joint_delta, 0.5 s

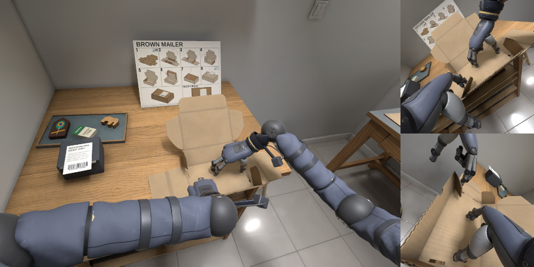R joints 48 18 -36 77 68 -83 -48, 585 -70 846, 2 1 -100, 15 99 1, 89, tips 15 -4 124, 24 99 125, 6 100 125, -10 40 66, -22 39 60. L joints 93 36 -109 127 43 -72 100, 461 59 890, 0 -9 -100, -100 9 0, 89, tips 15 5 125, 23 -100 125, 6 -98 126, -9 -41 66, -22 -40 59. Torso joints 654. Base. Camera 236 213 1437, 66 -28 -70, -28 -95 11

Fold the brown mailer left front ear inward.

R503494487484491493500503t500499500i501500500m502504502r500500501l500500501 L477460498509480457543499t500500500i501501500m500500500r500500500l500500500 B500500500
